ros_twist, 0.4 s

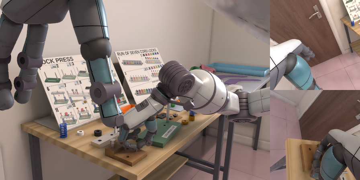R 721 0 24, 13 -15 -98, 73 68 0, 0, tips 24 45 133, 28 68 135, 9 54 90. L 598 428 306, 0 0 -100, -100 0 0, 119, tips 22 14 152, 30 -130 154, 6 -130 154. Base. Camera 396 625 387, 45 -86 -24, -88 -47 2

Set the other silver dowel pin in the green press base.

right_twist: {linear: {x: 0.000, y: 0.000, z: 0.008}, angular: {x: 0.00, y: 0.00, z: 0.00}}
right_gripper: {position: 0.000}
right_thumb: {thumb_x: 0.000, thumb_y: 0.000, thumb_z: 0.000}
right_index: {index_x: 0.000, index_y: 0.000, index_z: 0.000}
right_middle: {middle_x: 0.000, middle_y: 0.003, middle_z: -0.008}
left_twist: {linear: {x: 0.000, y: 0.000, z: 0.000}, angular: {x: 0.00, y: 0.00, z: 0.00}}
left_gripper: {position: 0.119}
left_thumb: {thumb_x: 0.000, thumb_y: 0.000, thumb_z: 0.000}
left_index: {index_x: 0.000, index_y: 0.000, index_z: 0.000}
left_middle: {middle_x: 0.000, middle_y: 0.000, middle_z: 0.000}
cmd_vel: {linear: {x: 0.000, y: 0.000}, angular: {z: 0.000}}
